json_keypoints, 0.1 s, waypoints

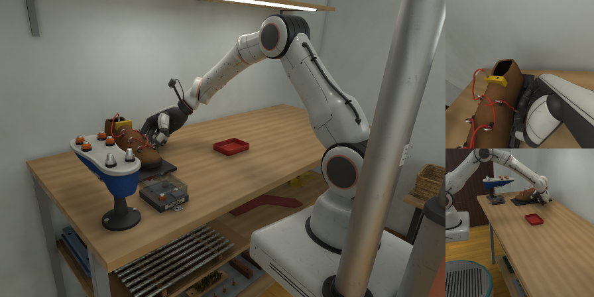R 715 229 30, -33 65 -68, 94 21 -26, 4, tips 25 48 155, 26 86 156, 9 61 105, -14 57 94, -30 56 84. Base. Camera -253 597 445, 75 -55 -37, -58 -82 4
{"arm": {"points": [755.0, 150.5, 112.2, 703.6, 226.2, 33.5, 726.5, 231.2, 27.2], "thumb": [24.5, 48.2, 154.6], "index": [25.6, 86.3, 156.5], "middle": [9.0, 61.2, 104.8], "ring": [-14.0, 57.0, 94.0], "little": [-30.5, 55.5, 84.2]}, "base": [0.0, 0.0, 0.000]}

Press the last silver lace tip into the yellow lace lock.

{"arm": {"points": [753.5, 153.4, 107.5, 702.4, 229.3, 28.9, 725.4, 234.4, 22.6], "thumb": [24.6, 48.1, 154.6], "index": [25.5, 86.2, 156.5], "middle": [8.9, 61.4, 105.1], "ring": [-14.1, 57.1, 94.4], "little": [-29.9, 55.6, 83.8]}, "base": [0.0, 0.2, 0.000]}
